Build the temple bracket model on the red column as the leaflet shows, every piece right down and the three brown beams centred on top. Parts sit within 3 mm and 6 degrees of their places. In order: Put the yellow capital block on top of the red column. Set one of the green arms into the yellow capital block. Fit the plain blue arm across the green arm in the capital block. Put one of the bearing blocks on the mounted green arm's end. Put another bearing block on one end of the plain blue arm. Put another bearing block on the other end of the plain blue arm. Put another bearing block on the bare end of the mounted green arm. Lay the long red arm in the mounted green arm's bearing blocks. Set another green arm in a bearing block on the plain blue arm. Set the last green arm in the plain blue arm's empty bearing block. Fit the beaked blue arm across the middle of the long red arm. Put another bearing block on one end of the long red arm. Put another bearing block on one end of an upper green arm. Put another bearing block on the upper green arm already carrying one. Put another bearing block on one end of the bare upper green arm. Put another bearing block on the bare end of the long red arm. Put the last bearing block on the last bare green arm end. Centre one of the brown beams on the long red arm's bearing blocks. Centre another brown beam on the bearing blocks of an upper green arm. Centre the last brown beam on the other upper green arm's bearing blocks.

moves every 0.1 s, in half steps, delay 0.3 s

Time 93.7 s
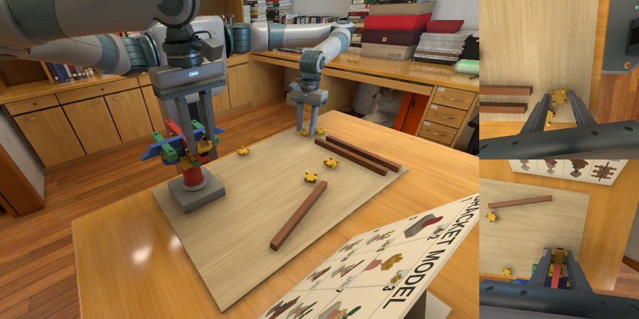C535 R474567356500600500418500443034e389502360 L556618460500600500428500570046e600539531

L498498501
L498498501
hold
R499498502
hold
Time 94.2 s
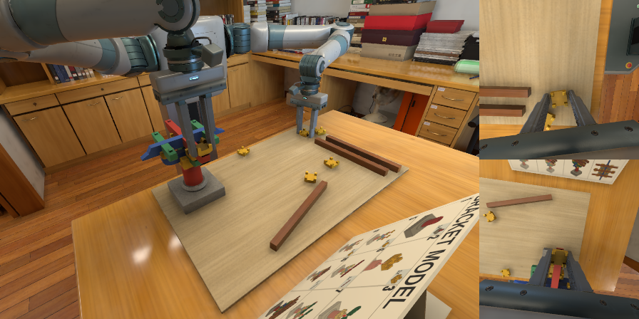C535 R474568356500600500418500443034e389502360 L556619460500600500428500570046e600539531

hold
hold
hold
L499498502
hold
hold
R498498501500498500510 L499500502500502500482
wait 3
R499492502 L498490501500500500493
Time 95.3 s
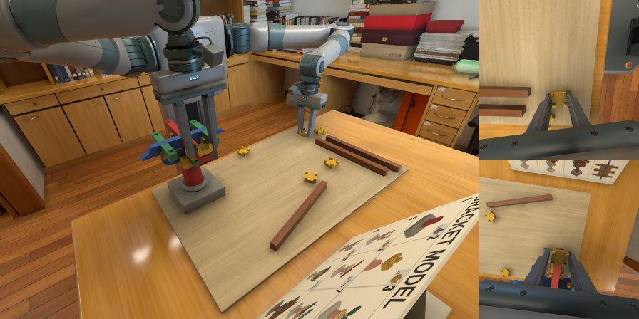C535 R474568356500600500418500442044e389502360 L556619460500600500429500570034e600539532

R499482502 L498472501500500500504
R496466499500502500500 L487446494
R488450497500506500500e501492502 L471420484e499456468
R472444488500512500500e481478509 L450406469500502500500
R451448476500520500500e466478511 L431404458500504500500
R433460466500528500500e447486512 L417410449500506500500
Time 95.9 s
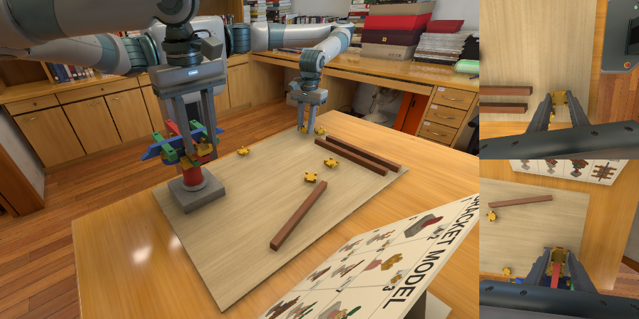C535 R473564356500600500418500443044e388501360 L554611459500600500429500570034e600536530

R422474461500534500500e439500510 L408418443500506500500
R416488458500536500504e433508510 L403424439500506500500
R414498457500536500500 L399430438501506502500
R414508457500536500500 L399436438499506502500
R416514460500536500500 L398438436499506502500
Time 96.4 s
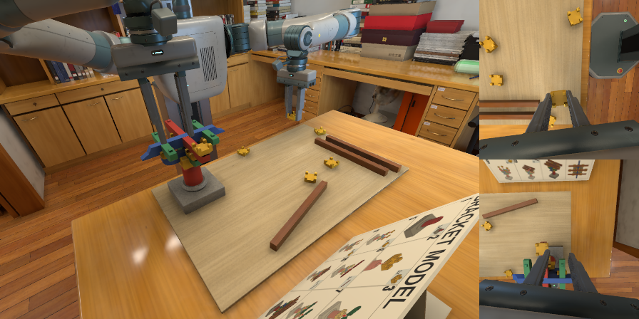C535 R458556347500600500407500464048e376499363 L535590446501600500432501573034e596523508

R418522460499536502500 L396442435500506500500
R420530461499536502500 L396444435500506500500
R424540462499536502494e447528512 L394448435499506502500e424456393
R429548465498536499500e451528511 L394450435498506501500
R436556469498536499500 L394452435498506501500
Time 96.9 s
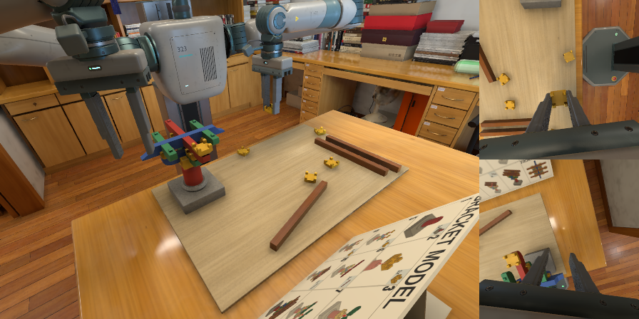C535 R442560338500600500401500488048e362504365 L514579433501600501435500576034e584513481

R445566474500536500500 L394454435
R456572479500536500500 L394458435499506502500
R469574485499536502500 L392460434499506502500
R481564493499532502500 L392462432498506501500
R492546498498524499500 L391466432498506499500e391476432
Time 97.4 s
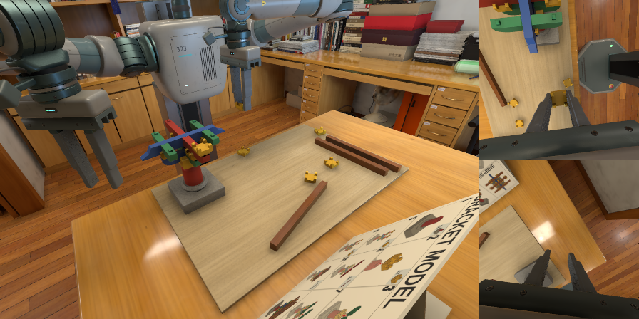C535 R427575330500600501402500519042e351512367 L489568416500600501439499579034e564504459

R498528501498514499500 L396472435
L402482441498504501500
R499502504500502500500 L423494455498504501500
L454510472
L479518488
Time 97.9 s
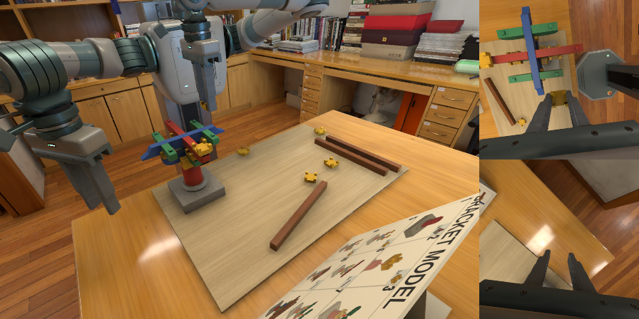C535 R425584329500600500405500532042e349516367 L468562402501600501441499581034e541499444

L495520496
R501498502 L498514501
hold
R499498502
hold
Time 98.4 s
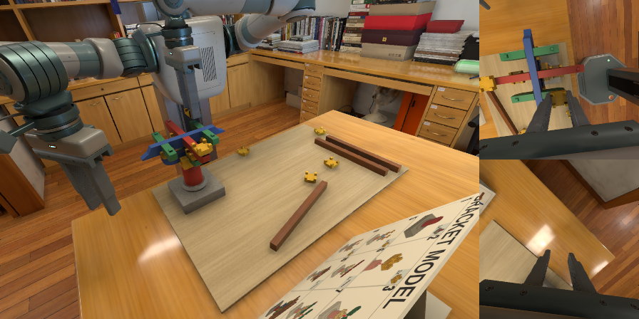C535 R425584329500600500405500532042e349516367 L461565398500600500443500582034e535502440

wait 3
L501498502
R501496502 L503498505
R503496505
hold
L501498502
hold
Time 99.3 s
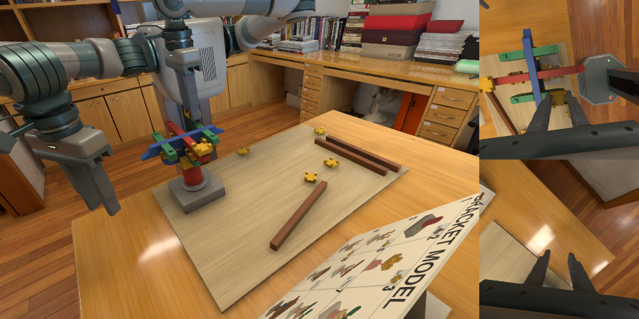C535 R425584329500600500405500532042e349516367 L461565398500600500443500582034e535502440

hold
L499500502
L499504502
L499508502
L499512502
L501512502
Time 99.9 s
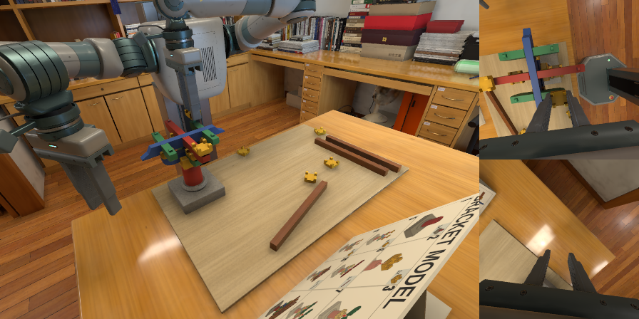C535 R426584330500600500405500532042e349516367 L461566398500600500443500582034e535502440

L501508504
L501504504
L499502504
hold
hold
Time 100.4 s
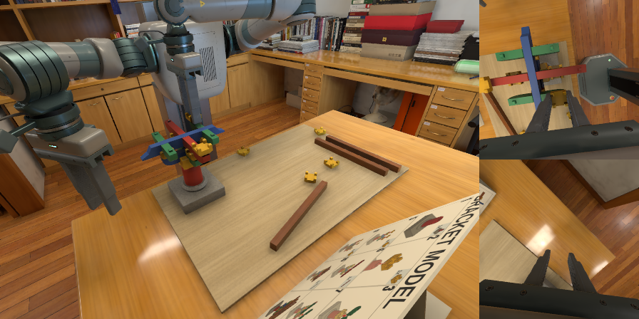C535 R426584330500600500405500532042e349516367 L461568398500600500443500582034e535504440

hold
L501498502500500500510
hold
hold
hold
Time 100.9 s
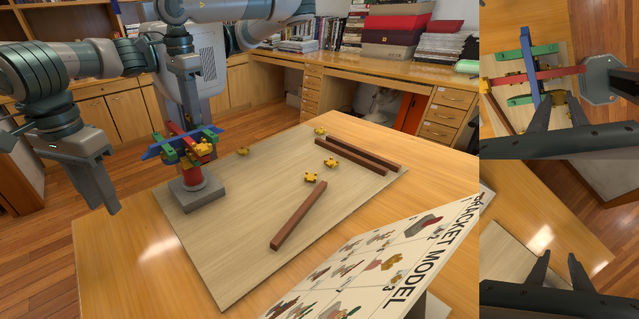C535 R426584330500600500405500532042e349516367 L461568398500600500443500582044e535504440

R499494502
R501480502e506484500 L501484504
R507460504e511478499 L503468505
R525434513 L512448510498498499500
R547418526 L526438518498494499500
R575416538 L551442531500488500500e542464535
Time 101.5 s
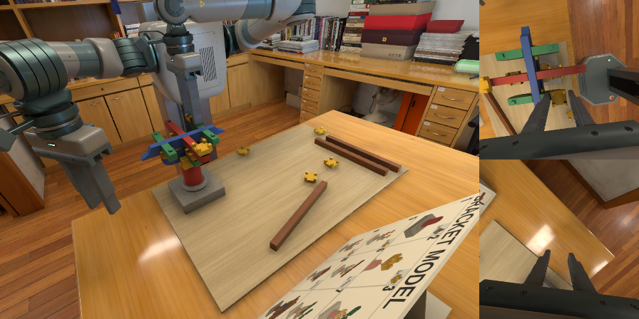C535 R426581329500600500405500532042e350514367 L461566398500600500443500582044e535502440

R595428548 L576454547500482500500
R609442554 L596474556500478500500
R615454557e595454481 L603488561500474500500
R617466558e596458484 L605500561502472501500
R616472560e601462487 L603508562502470501500
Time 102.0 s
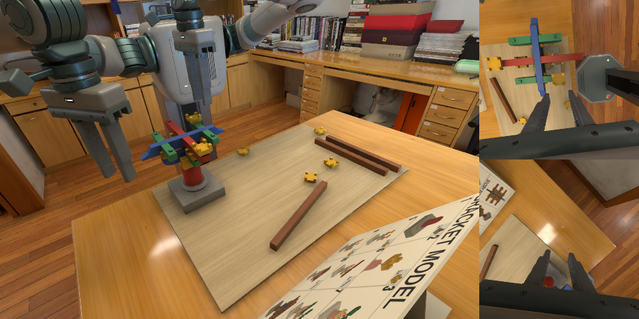C535 R442565337500600500405500532042e362505365 L473556405500600499435501576044e546496449

R618480560e605470488 L603516562502470501500
R620486561e610474492 L603520562502470499506
R622492562e614478495 L603524562502470499500
R620498561e615482499 L601528562501470498500
R620502559e617488504 L601530560500470500500
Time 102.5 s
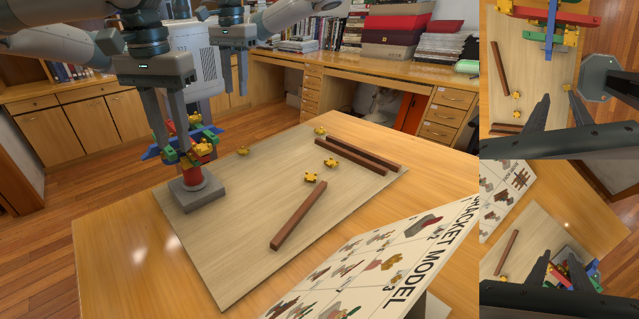C535 R470559351500600500405500532042e384497362 L499558419500600500418500558050e567497465

R620506559e618492509 L601532560500470500500
R620512561e621498512 L600534559500470500500
R618518560e620504515 L600538559501470498500
R617524558e621510520 L598542559502470499500
R615530557e620514526 L596544556502472499496
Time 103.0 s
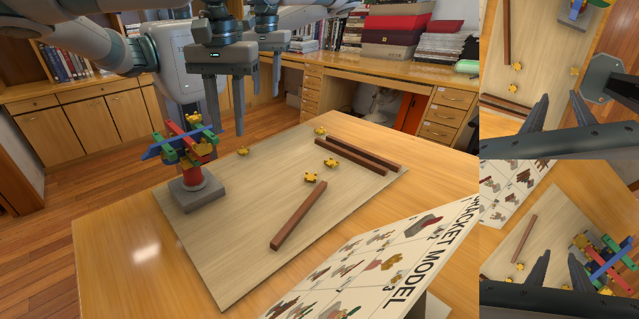C535 R497561364499600500405499532042e409493364 L521566432500600499407500537050e584503486

R615536556 L594546556500472500500
R613542555 L594550556500470500500
R608552553 L592554557500470500500
R602562552 L590556555501470498500e526540599
R595574548 L587560552501470498500
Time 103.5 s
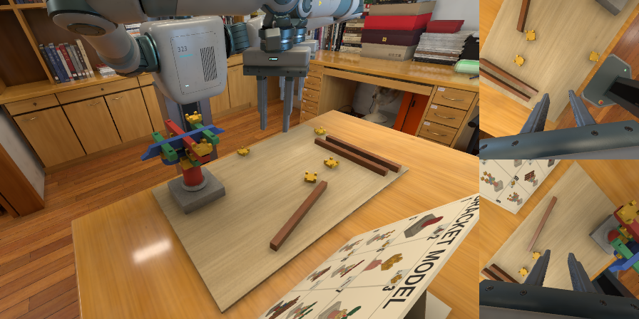C535 R523569377499600500405499532042e436496370 L542576445499600500401499515046e595512509

R584586542 L584562549501470498500
R567600534 L580570548501470498500
R551612525e562566524 L577576545501472498500
R529616515e542568512 L566584539501474498500
R512610508 L555586534500478500500
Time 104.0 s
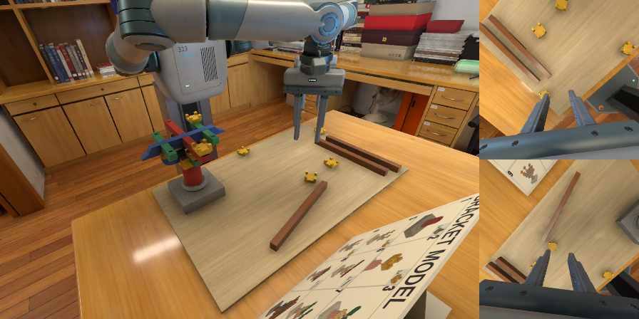C535 R541585386499600500405499532042e457507378 L560589455499600500400499495046e599522530

R501590502 L535578522500484500500
R498566499 L519564514
R498540499 L507544506499496498500
R498522501 L501526502
R498508501
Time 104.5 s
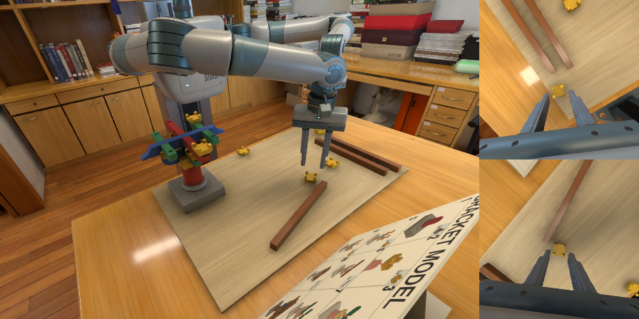C535 R545608388500600500405500532042e463520379 L571607462499600500402499480046e600531541

L498502499
hold
hold
hold
L496498501
R494498498 L494498498
